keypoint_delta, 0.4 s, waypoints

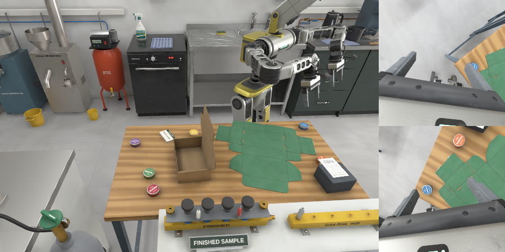R 640 632 1055, 24 93 -26, -73 0 -68, 110. L 876 632 1272, 24 93 -26, -73 0 -68, 110. Base. Camera 883, 0 61 80, 100 -1 0

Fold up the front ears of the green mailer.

R500500500 L500500500500500500500500500 B500500353
